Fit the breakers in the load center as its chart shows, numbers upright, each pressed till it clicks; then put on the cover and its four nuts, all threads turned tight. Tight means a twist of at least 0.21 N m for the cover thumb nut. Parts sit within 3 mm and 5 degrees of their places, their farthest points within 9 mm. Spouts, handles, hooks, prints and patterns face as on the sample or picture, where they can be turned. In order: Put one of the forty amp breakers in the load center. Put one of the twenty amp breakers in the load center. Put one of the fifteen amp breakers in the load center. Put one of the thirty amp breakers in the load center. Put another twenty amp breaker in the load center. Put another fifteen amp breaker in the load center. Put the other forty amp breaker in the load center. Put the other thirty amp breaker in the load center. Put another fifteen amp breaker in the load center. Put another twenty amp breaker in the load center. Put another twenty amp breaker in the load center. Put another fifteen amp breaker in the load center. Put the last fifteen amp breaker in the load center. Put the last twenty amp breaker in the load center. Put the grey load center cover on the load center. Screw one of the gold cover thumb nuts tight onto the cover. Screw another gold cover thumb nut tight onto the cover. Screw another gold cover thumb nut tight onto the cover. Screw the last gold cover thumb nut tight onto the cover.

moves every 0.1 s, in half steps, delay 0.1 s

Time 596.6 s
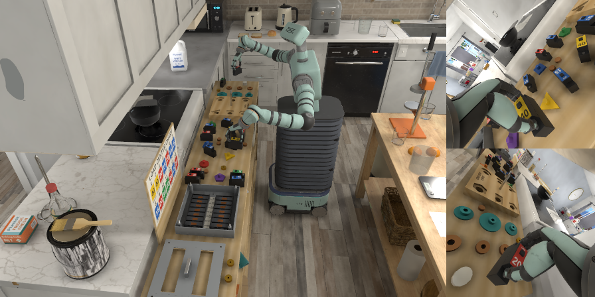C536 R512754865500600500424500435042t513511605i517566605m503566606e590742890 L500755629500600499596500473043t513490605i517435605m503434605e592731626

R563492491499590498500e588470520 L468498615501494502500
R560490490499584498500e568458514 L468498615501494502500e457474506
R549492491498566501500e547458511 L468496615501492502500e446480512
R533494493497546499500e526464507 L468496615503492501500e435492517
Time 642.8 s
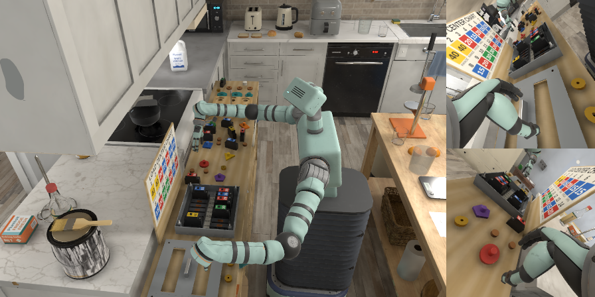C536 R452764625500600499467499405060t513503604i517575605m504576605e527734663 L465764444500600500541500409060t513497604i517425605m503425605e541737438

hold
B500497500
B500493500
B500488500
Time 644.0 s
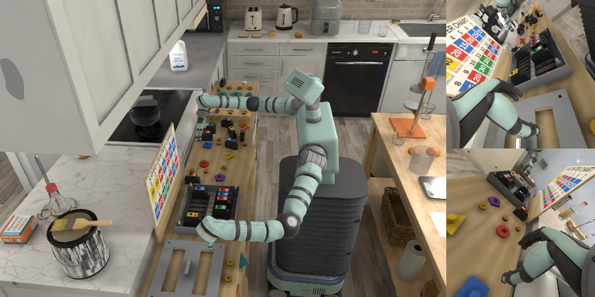C536 R455764650500600500467500405060t513503604i517575605m504576605e530734685 L469764469500600500541500409060t513497604i517425605m503425605e545737460

B501449501
B501446501
B500443500
B500440500
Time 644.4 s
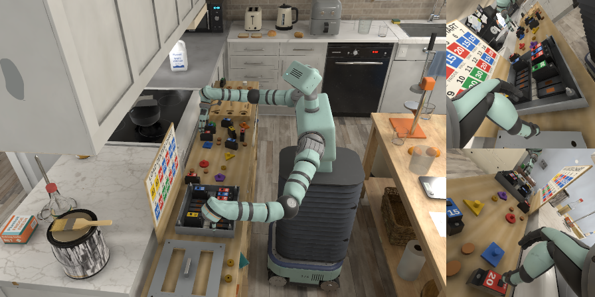C536 R458764673500600500468500405060t513503604i517575605m504576605e533734708 L472764492500600500542500409060t513497604i517425605m503425605e548737483

B500437500
B500435500
B500433500
B500431500
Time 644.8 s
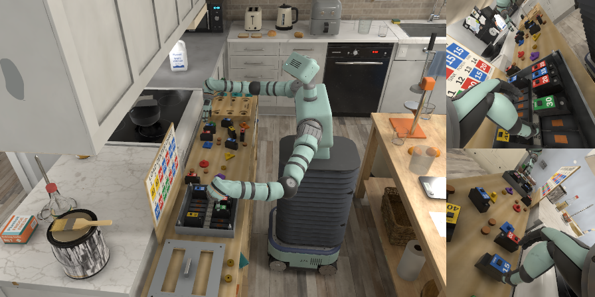C536 R462764702500600500468500405060t513503604i517575605m504576605e536734736 L476764521500600500542500409060t513497604i517425605m503425605e551737510

B500429500
B501428500
B501428500
B500428501
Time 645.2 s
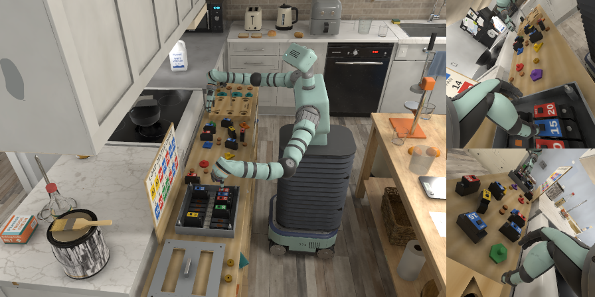C536 R466764733500600500468500405060t513503604i517575605m504576605e540734767 L480764552500600500542500409060t513497604i517425605m503425605e555737542

B500427501
R504496500 B500427500
B500428500
B500429500
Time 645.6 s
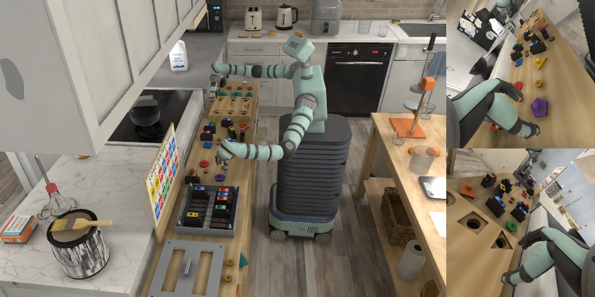C536 R470764766500600500468500405060t513503604i517575605m504576605e544734799 L484764584500600500542500409060t513497604i517425605m503425605e560737574

B500430500
B500432500
B501434500
B501437500
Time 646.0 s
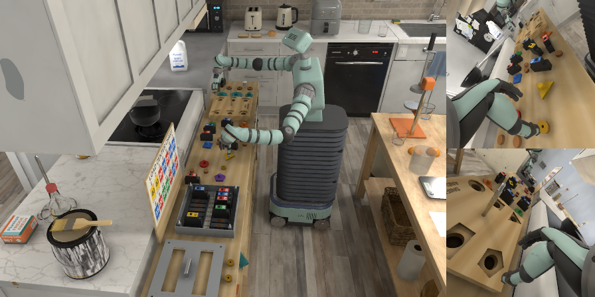C536 R474764797500600500468500405060t513503604i517575605m504576605e548734830 L488764615500600500542500409060t513497604i517425605m503425605e564737605

B500439500
B500441500
B500444501
B500448501
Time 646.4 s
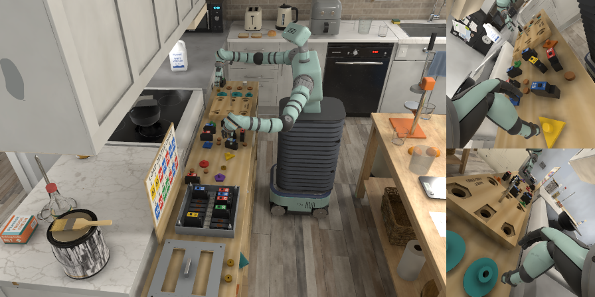C536 R477764820500600500468500405060t513503604i517575605m504576605e552734858 L491764639500600500542500409060t513497604i517425605m503425605e567737633

B500451500
B500455500
B500459500
B500463500
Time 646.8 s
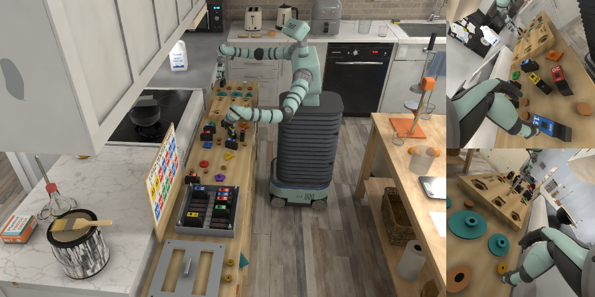C536 R480764845500600500468500405060t513503604i517575605m504576605e554734880 L494764664500600500542500409060t513497604i517425605m503425605e570737655

B500467500
B500472500
B500477500
B500482500
